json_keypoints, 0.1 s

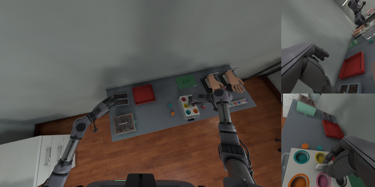R 425 -407 130, -9 5 -99, 35 94 1, 0, tips 15 40 124, 21 54 125, 5 45 63, -12 43 56, -28 40 51. L 384 206 190, 45 -38 -81, -50 65 -58, 96, tips 15 12 123, 26 -105 124, 5 -106 125, -16 -106 122, -40 -102 103. Base. Head 0 69. Camera 216 0 898, 36 0 -93, 0 -100 0
{"right": {"points": [436.1, -412.6, 249.4, 421.8, -416.1, 129.9, 428.7, -397.3, 130.1], "thumb": [14.7, 40.2, 123.7], "index": [21.1, 54.5, 124.9], "middle": [5.0, 44.6, 63.1], "ring": [-11.8, 43.1, 56.0], "little": [-27.7, 39.8, 51.2]}, "left": {"points": [329.6, 251.0, 286.6, 355.0, 243.3, 156.0, 412.8, 168.4, 223.2], "thumb": [15.0, 12.0, 123.1], "index": [25.9, -105.5, 124.4], "middle": [5.0, -106.2, 125.3], "ring": [-16.1, -106.4, 121.7], "little": [-39.7, -102.1, 103.2]}, "base": [0.0, 0.0, 0.000], "head": [0.001, 1.199]}

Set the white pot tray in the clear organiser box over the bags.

{"right": {"points": [429.4, -417.9, 240.3, 414.2, -422.5, 120.9, 419.9, -403.1, 121.1], "thumb": [19.0, 54.3, 118.6], "index": [20.1, 40.3, 118.8], "middle": [5.0, 44.6, 63.0], "ring": [-11.6, 42.4, 55.9], "little": [-27.5, 39.9, 51.1]}, "left": {"points": [329.8, 251.2, 286.7, 355.4, 243.6, 156.1, 413.1, 168.7, 223.3], "thumb": [15.0, 11.9, 123.1], "index": [25.9, -105.4, 124.4]}, "base": [0.0, -0.2, 0.000], "head": [0.001, 1.198]}
